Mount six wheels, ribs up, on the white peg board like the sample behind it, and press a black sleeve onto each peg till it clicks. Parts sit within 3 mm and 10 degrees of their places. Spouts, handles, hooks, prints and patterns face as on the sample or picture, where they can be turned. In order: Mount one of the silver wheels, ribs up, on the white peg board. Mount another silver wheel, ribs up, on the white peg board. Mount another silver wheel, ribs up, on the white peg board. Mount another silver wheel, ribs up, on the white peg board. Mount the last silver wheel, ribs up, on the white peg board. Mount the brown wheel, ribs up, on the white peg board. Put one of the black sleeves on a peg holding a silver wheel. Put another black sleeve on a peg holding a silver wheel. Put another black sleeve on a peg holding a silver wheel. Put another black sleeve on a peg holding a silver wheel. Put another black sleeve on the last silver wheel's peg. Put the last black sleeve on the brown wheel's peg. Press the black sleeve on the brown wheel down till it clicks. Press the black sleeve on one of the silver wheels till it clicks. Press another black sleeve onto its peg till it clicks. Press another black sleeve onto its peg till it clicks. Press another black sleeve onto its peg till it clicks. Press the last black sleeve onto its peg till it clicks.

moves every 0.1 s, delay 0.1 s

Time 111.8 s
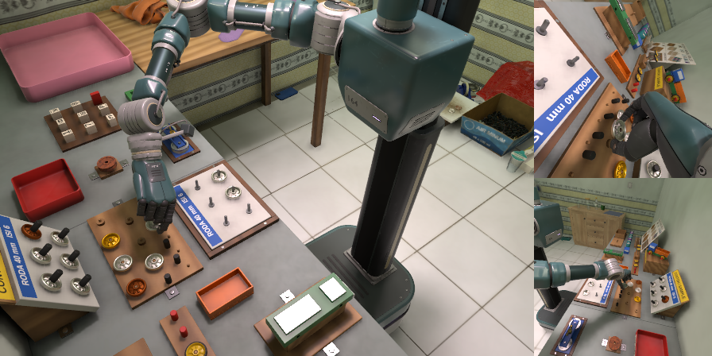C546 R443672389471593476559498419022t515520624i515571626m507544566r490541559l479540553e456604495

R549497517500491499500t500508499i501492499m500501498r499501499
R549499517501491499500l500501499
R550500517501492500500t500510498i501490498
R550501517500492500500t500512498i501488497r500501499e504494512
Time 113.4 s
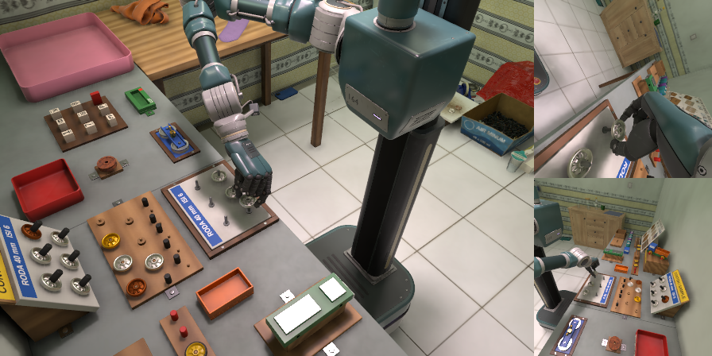C546 R490674406480593469581498441023t515520625i515570625m507545563r490543556l478542551e459602507

R502505500
R501505500
R501504500
R501502500
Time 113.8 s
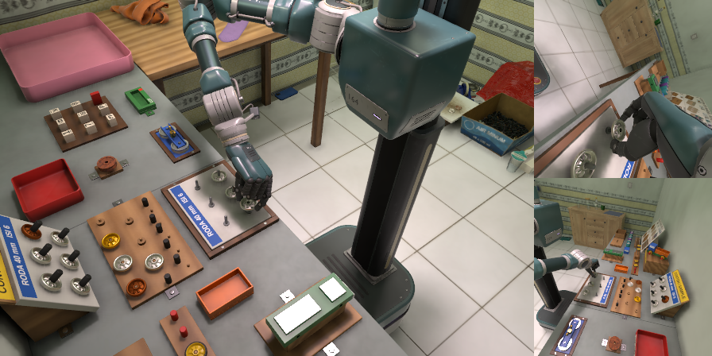C546 R490677406480593469581498441023t515520625i515570625m507545563r490543556l478542551e459603506

hold
hold
R502506499
R502512499
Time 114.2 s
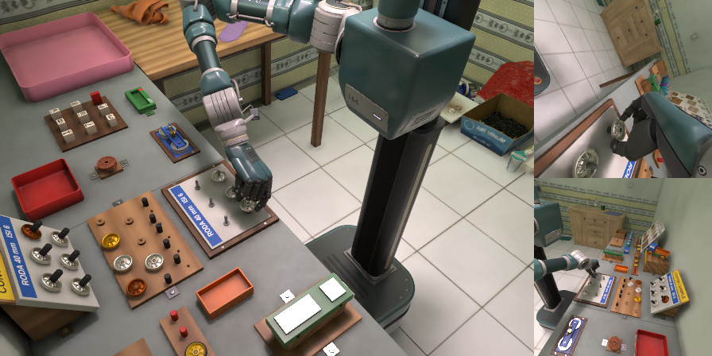C546 R490678406480593469581498441023t515520625i515570625m507545563r490543556l478542551e459604506

R502512500
R501508500
hold
hold
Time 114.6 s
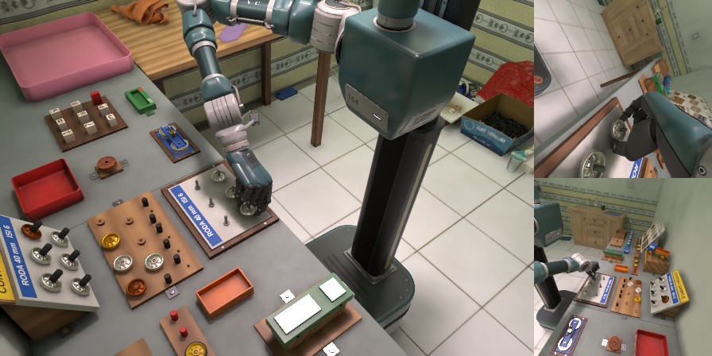C546 R490682406480593469581498441023t515520625i515570625m507545563r490543556l478542551e458606505

Rt502509498
hold
Rt502507499i500494499
Rt500502500i500498500
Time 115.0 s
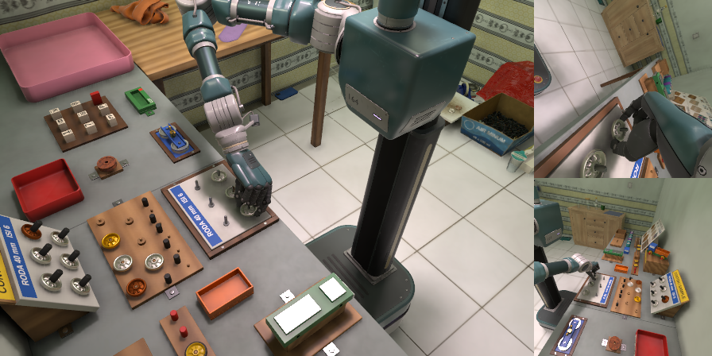C546 R490682406480593469581498441022t515520624i515571625m507545563r490543556l478542551e458606505

Rt499499500i500501500
Rt500498500
Rt500498500i500501500
Rt500497500i500502500
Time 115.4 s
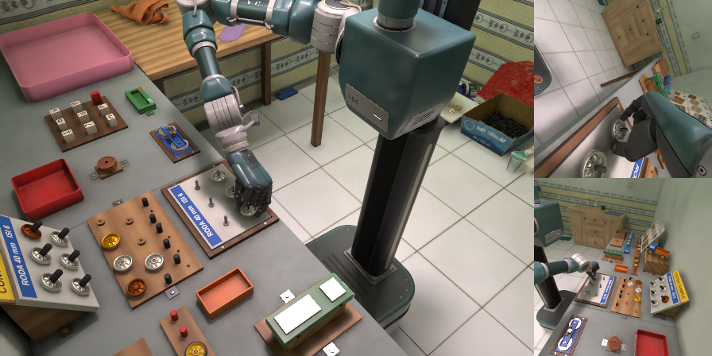C546 R490682406480593469581498441025t514519624i515572625m507545563r490543556l478542551e458606505

R502499499t500494500i500506500m500500502r500499501l500499501
R502496499t501488500i500511500m500499506r500499504l501498503
R502492500t501490500i500510500l501498505e501493501
R501486500t500495500m500500506r500499507l500500504e502491503
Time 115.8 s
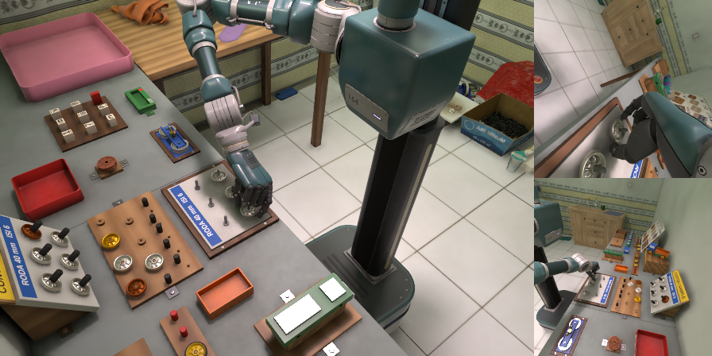C546 R490682406480593469581498441034t514513624i515578626m507544565r490542558l478540552e458605505

R499481498i500503500m499500506l500500502
R492478493500501500500t500501500r500499504l500500502
R482478485m500500503r500500502
R468484476500502500500l500500502
